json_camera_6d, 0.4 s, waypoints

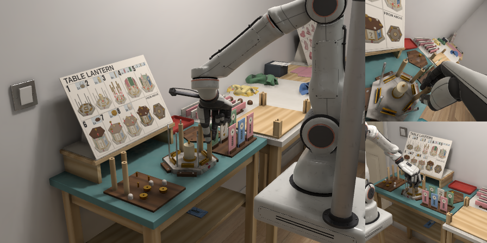R 95 54 1557, 3 92 38, 28 -37 88, 10, tips 21 52 176, 34 82 178, 9 83 178, -14 57 87, -29 55 79. Base. Camera 720, -3 -93 -35
{"arm": {"position": [0.095, 0.054, 1.557], "rotation": [-0.959, -0.077, 0.271, 0.280, -0.374, 0.884], "gripper": 0.010, "thumb": [0.021, 0.052, 0.176], "index": [0.034, 0.082, 0.178], "middle": [0.009, 0.083, 0.178], "ring": [-0.014, 0.057, 0.087], "little": [-0.029, 0.055, 0.079]}, "base": [0.000, 0.000, 0.000]}

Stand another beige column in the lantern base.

{"arm": {"position": [0.094, 0.016, 1.543], "rotation": [-0.962, -0.074, 0.263, 0.271, -0.375, 0.887], "gripper": 0.034, "thumb": [0.021, 0.038, 0.176], "index": [0.034, 0.095, 0.178], "middle": [0.009, 0.096, 0.178], "ring": [-0.014, 0.057, 0.090], "little": [-0.029, 0.055, 0.081]}, "base": [0.000, 0.000, 0.000]}
